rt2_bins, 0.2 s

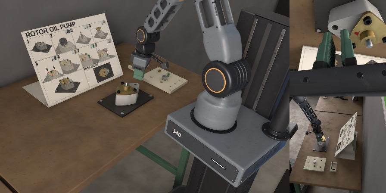R 51 -391 113, 2 -10 -99, 85 52 -4, 13. Base. Camera 832 405 737, -61 -58 -55, -74 66 11

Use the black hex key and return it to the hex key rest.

0 101 109 126 111 134 171 219 128 128 128
